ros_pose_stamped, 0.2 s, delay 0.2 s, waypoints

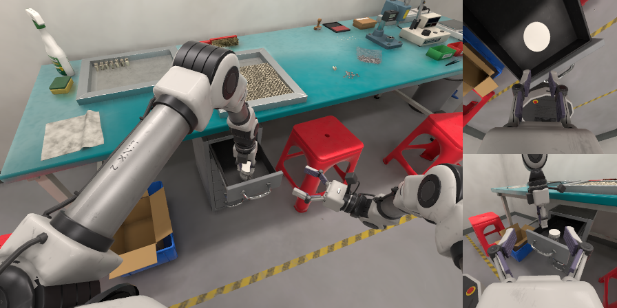R 607 23 731, 12 99 0, 99 -12 0, 86. L 641 218 650, 10 -2 -99, 15 -99 4, 34. Camera 128 34 1327, 60 29 -74, 43 -90 0
right_pose: {position: {x: 0.6070, y: 0.0231, z: 0.7312}, orientation: {x: -0.529, y: -0.468, z: -0.530, w: 0.470}}
right_gripper: {position: 0.0861}
left_pose: {position: {x: 0.6411, y: 0.2185, z: 0.6495}, orientation: {x: 0.996, y: 0.076, z: 0.049, w: 0.015}}
left_gripper: {position: 0.0335}

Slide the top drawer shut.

right_pose: {position: {x: 0.6074, y: 0.0227, z: 0.7311}, orientation: {x: -0.531, y: -0.469, z: -0.529, w: 0.468}}
left_pose: {position: {x: 0.5466, y: 0.2007, z: 0.6417}, orientation: {x: 0.982, y: 0.092, z: 0.164, w: -0.022}}
left_gripper: {position: 0.0003}
